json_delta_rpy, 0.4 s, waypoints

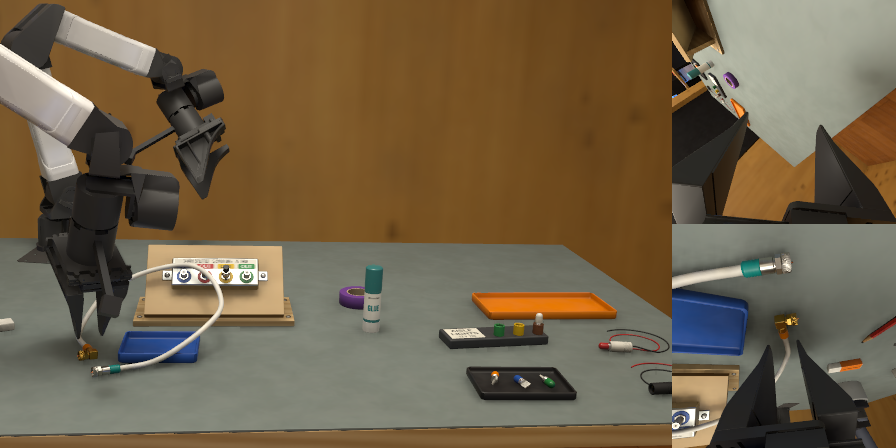R 287 -182 856, -26 31 -92, -80 -60 3, 28. L 318 349 944, 60 -40 -69, -7 84 -54, 75. Camera 636 -1193 1255, -4 97 -23, 100 5 5

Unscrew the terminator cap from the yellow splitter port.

{"right": {"position": {"x": -3.9, "y": -1.0, "z": -20.6}, "rotation": {"roll": -1.8, "pitch": 0.4, "yaw": -1.0}, "grip": 0.29}}
